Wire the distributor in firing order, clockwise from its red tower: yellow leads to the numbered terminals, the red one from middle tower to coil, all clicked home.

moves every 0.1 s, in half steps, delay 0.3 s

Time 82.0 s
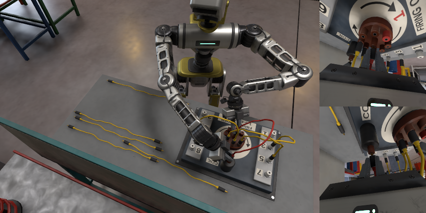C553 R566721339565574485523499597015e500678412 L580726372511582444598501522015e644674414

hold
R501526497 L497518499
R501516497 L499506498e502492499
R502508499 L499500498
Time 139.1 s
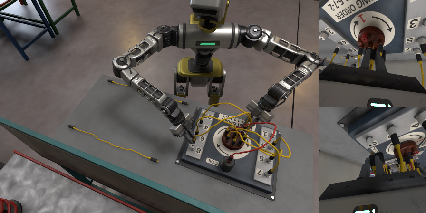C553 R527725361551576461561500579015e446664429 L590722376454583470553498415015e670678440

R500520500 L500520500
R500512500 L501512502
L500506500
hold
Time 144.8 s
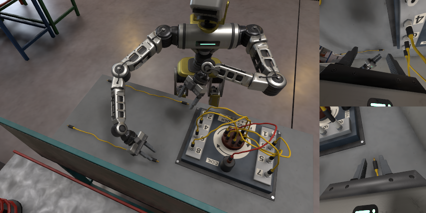C553 R478743353568567469458500409036e441681438 L519712411452582469553500415084e613674404

R501528502
R501536502500496500500
R500538500e519534494
R500538500500498500500
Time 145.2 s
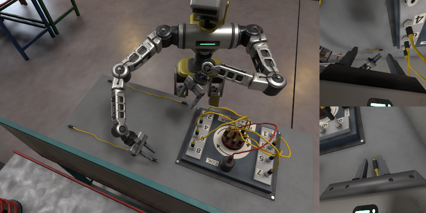C553 R478746353568567470459500409030e442683437 L519712411452582469553500415084e613674404

R501536502
R500524500
R500516500
R500508500
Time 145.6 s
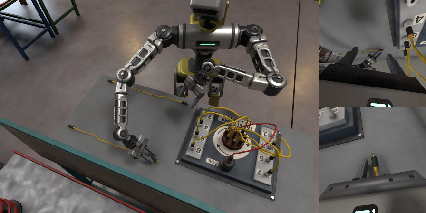C553 R478754353569567471461500408030e446689436 L519712411452582469553500415084e613674404

R500504500500500500470
R500500500
hold
hold
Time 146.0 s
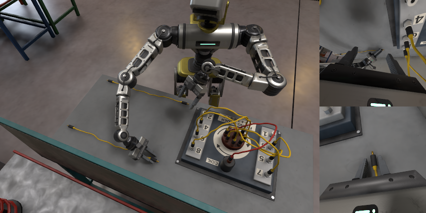C553 R478757354569567471461500408016e447690435 L519712411452582469553500415084e613674404

R500498500
R498486501
R496468501501496504500
R485442505504484511500
R474420511507472521500
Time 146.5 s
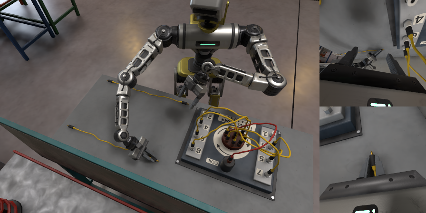C553 R478755354569567471461500408015e446690436 L519712411452582469553500415084e613674404

R465402516508460531500
R459392522507450538500e509416470
R458386525504446543500
R460386526500446544500
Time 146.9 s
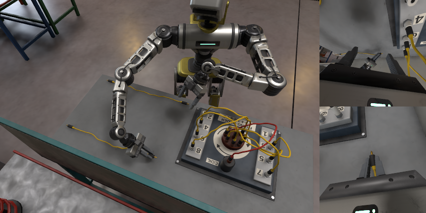C553 R474742355564575483475499403015e444678433 L519712411452582469553500415084e613674404

R463386529496448546500
R468382530492448545500
R474380534487452542500e484422529
R481382538484454541500e480426541
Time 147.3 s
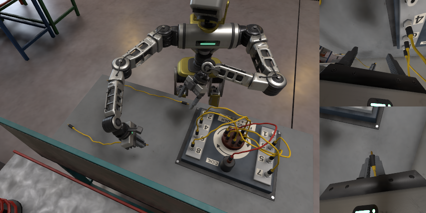C553 R464714362534594506520499402015e445660431 L519712411452582469553500415084e613674404

R485382543482458540500
R489380544479460537500
R493382549476460534500
R496384552474458530500
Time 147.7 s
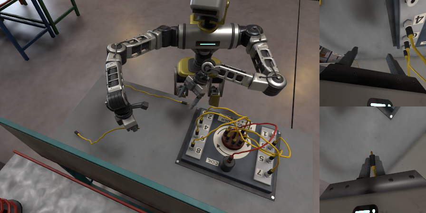C553 R459687370501600500553499415015e441645439 L519712411452582469553500415084e613674404

R498390556473454526500e472472567
R495398561474448522500e469484572
R492412564474438515500e464506575
R490428565476430510500
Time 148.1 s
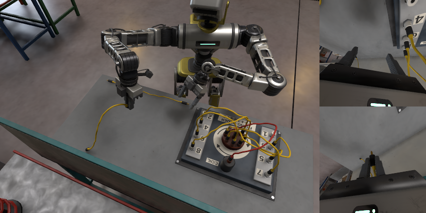C553 R458665380482596480574499433015e434637452 L519712411452582469553500415084e613674404

R495448565483424506500
R504468566488420502500
R523492566491424499500
R541512566496432499500
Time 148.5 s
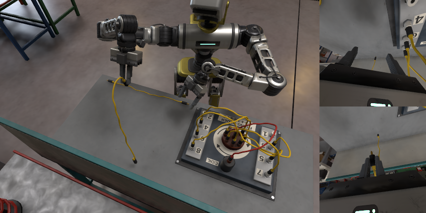C553 R456646394489588453597499477015e427642468 L519712411452582469553500415084e613674404

R557526561500444500500
R567534553503458501500 L499502498
R565536543504472501500 L496510499
R560534533504482501500 L491524499
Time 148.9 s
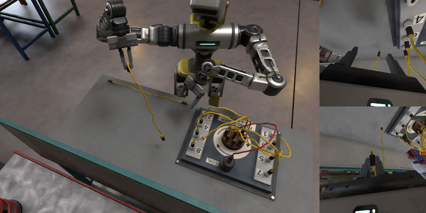C553 R464647411518585450594500535015e423651478 L519712411452582469553500415084e613674404

R551530525504488499500 L484544495502498499500
R542526519504492499500 L477566493
R532518514503494501500 L469582489
R523512511 L468590486e476544510
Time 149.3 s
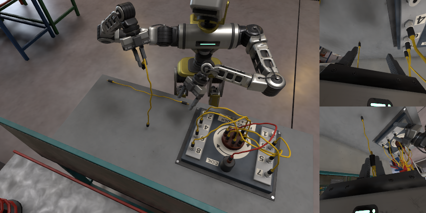C553 R478654419525586456587500550015e422653480 L517717410453583470554500416084e612677404

R518510509502498499500 L471584482499500503500e483542512
R515508506 L475572483499502503500e487538513
R510506503 L485552488e492524509
L491530492499502503500
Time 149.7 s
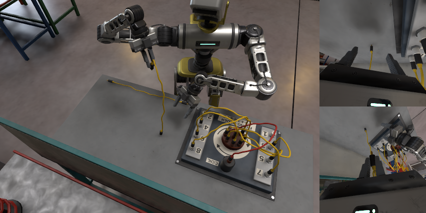C553 R483657421526587458585500552015e422652479 L510736407452582469554500416084e607687406

L497514497
L499504498500500500500
hold
hold
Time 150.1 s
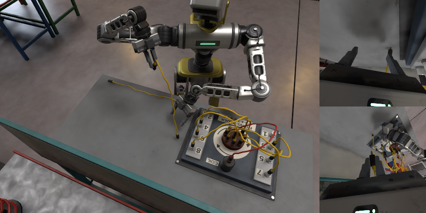C553 R484658422526587459585500553015e422652479 L508744405451582470553500415084e606691408

L500498500
hold
hold
L506506485499498498490
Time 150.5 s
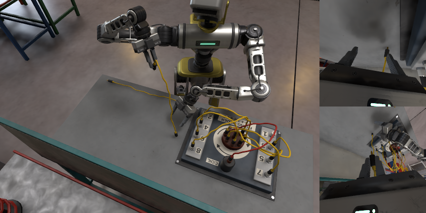C553 R484658422526587459585499553015e422652479 L508744405451582470553500415084e605691408

L514514472498494494481
L517518463497492492500
L516520459497492492491
L509520457498492494500
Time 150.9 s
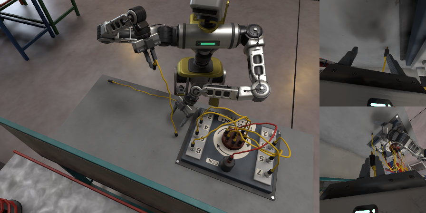C553 R484658422526587459585500553015e422652479 L509745402453582468555499416065e606691408

L503520459498494494491
L492518465499496496500
L483516470499496498491
L483510480
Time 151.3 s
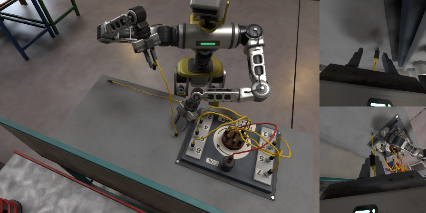C553 R484658422526587459585500553015e422652479 L511749393459584464559494420047e605691408

L488506489500500500494e487494498
L494502496
L499500498500500500468
hold
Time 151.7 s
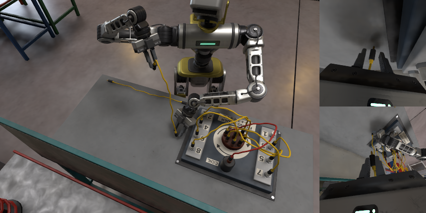C553 R484658422526587459585500553015e422652479 L508752388461584464560494420032e601691408

hold
hold
R502500499 L500498500
R507506496506498504500 L500492500
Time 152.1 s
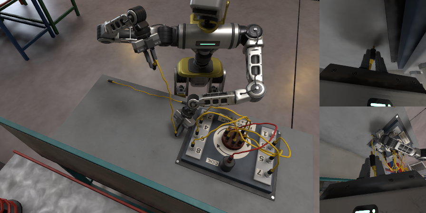C553 R484658422526587459585500553015e422652479 L508752388461584464560494420015e601691408

R517514488513496508500e509470471 L499480498
R541526478519494513500e520450447 L501462497499502498500
R567536473520490514500e531440424 L501440497503506497500
R591546475515486512500e541444414 L503414495506514494500
